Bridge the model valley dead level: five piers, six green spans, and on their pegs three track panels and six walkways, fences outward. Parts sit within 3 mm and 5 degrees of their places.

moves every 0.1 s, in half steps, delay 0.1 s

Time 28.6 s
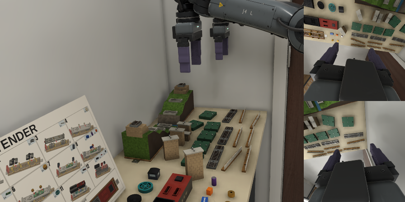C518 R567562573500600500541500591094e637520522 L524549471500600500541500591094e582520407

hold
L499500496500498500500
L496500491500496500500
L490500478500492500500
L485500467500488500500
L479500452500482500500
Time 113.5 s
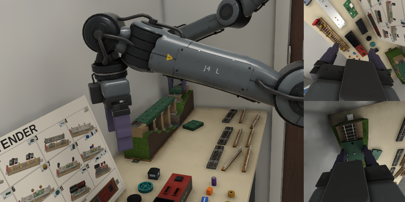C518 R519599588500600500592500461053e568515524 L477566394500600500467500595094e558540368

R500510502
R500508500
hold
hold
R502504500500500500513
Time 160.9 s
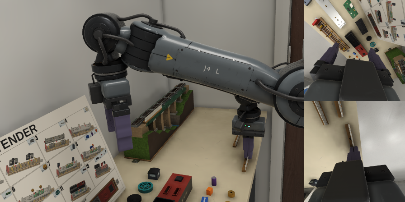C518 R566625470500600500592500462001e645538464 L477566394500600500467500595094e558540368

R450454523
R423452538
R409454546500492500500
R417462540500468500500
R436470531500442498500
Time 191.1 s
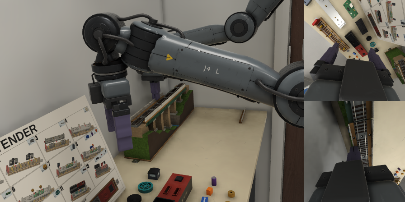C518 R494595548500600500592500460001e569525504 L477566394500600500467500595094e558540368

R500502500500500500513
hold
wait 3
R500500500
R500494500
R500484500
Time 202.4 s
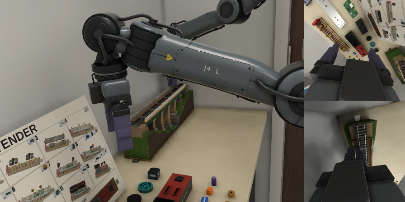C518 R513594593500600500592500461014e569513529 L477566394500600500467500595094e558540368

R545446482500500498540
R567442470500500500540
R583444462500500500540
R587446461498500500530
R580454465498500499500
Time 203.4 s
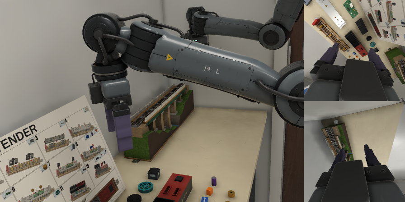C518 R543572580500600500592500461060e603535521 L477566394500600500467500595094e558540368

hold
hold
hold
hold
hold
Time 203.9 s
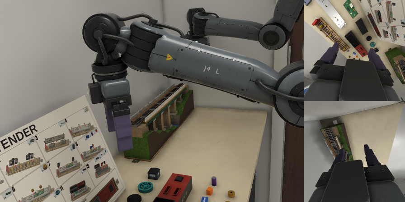C518 R543573580500600500592500461060e603535521 L477566394500600500467500595094e558540368

hold
hold
hold
hold
hold
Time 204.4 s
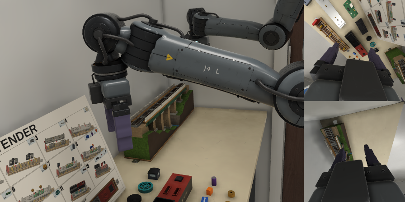C518 R543573580500600500592500461060e603535521 L477566394500600500467500595094e558540368

done
